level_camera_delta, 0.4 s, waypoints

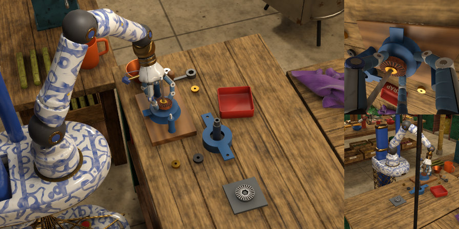R -121 1427 1360, 17 94 -30, 21 26 94, 58, tips 0 -37 146, 29 18 146, -33 22 146. Base. Camera 2295, -4 74 67, 100 5 0

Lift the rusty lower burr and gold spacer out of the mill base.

R505499499499511500484t500515496i483489494m518485494 B500500500
